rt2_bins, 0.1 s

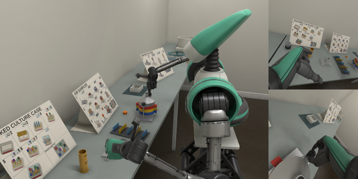R 365 -562 129, 0 -1 -100, 20 -98 1, 14, tips 17 27 124, 15 67 125, 7 45 63, -10 43 56, -22 42 51. L 378 284 241, 0 -82 -57, -100 1 -1, 68, tips 15 9 124, 15 -103 125, 6 -44 74, -10 -40 66, -21 -39 60. Base. Camera 154 1136 828, 17 -92 -36, -98 -18 -1

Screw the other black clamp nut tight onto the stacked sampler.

0 128 128 129 127 129 169 207 128 127 128 128 128 128 128 128 128 128 128 128 128 128 128 128 128 128 128 128 128 76 128 128 128 128 128 128 128 128 128 128 128 128 128 128 128 128 128 128
